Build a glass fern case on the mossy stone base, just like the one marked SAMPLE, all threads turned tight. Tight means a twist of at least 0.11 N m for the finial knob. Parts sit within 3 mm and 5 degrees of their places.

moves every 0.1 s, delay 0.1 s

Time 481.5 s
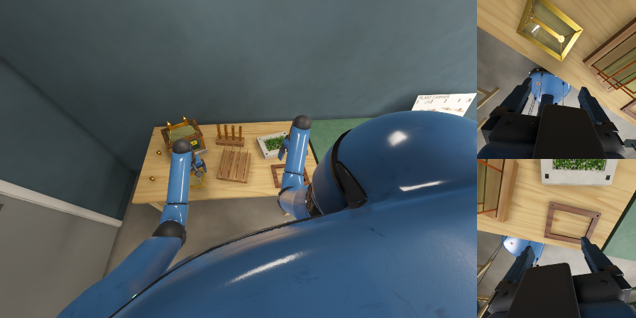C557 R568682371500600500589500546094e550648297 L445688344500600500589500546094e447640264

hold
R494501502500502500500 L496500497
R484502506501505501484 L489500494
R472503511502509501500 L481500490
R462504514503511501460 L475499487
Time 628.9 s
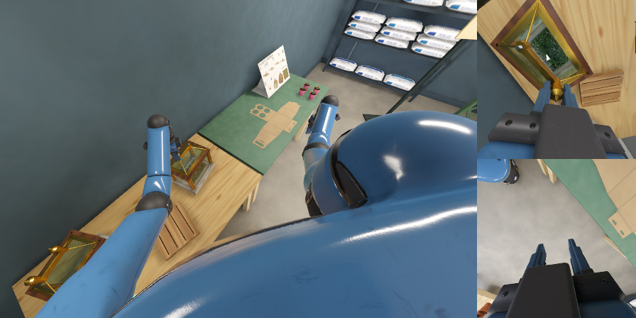C557 R606681403500600500472500596046e572621330 L423672361500600500518500402026e436624283

L500500500500557500500
L500500500500558500500
L501500500500558500500
L501500499500554500500
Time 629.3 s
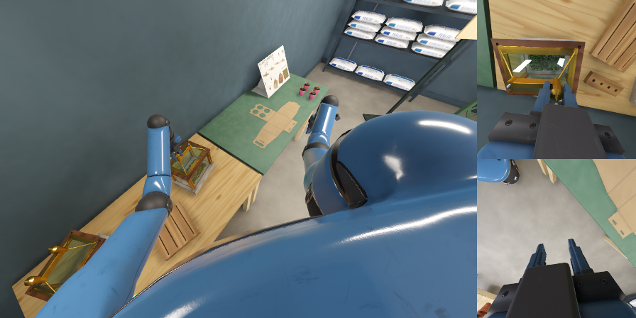C557 R606681403500600500472500596046e572621330 L423672361500600500435500424026e436624283

L500500499500534500500
L500500500
L500500500500503500500
hold
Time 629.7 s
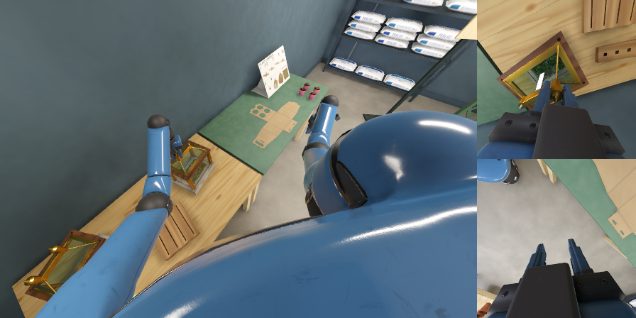C557 R606681403500600500472500596046e572621330 L423672361500600500406500465026e437624283

hold
L501500500500498500500
L501500499500496500518
L500499499500497500500
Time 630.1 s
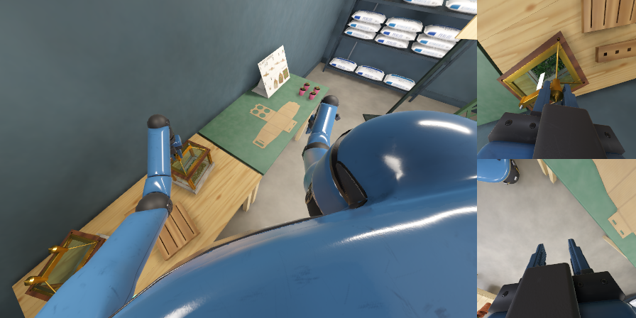C557 R606681403500600500472500596046e572621330 L424672361500600500406500465026e437625283

hold
hold
hold
hold
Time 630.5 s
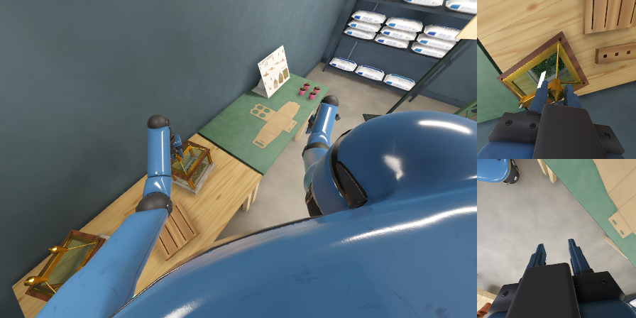C557 R606681403500600500472500596046e572621330 L424672360500600500407500462041e437625282

hold
hold
L500487500
L500474500
L500470500501500500500
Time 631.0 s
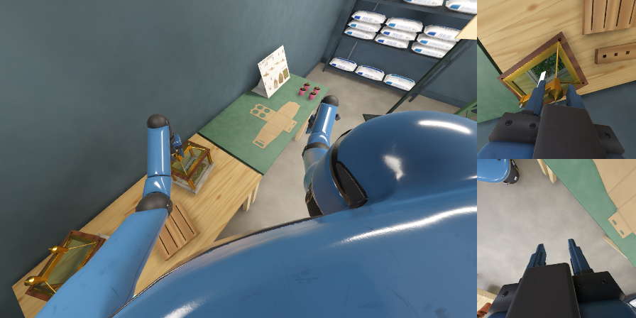C557 R606681403500600500472500596046e572621330 L424670360500600499407500462044e437624283

L499473498503499500500
L496482496507497501500
L492492493510493502500
L484495483511486501500
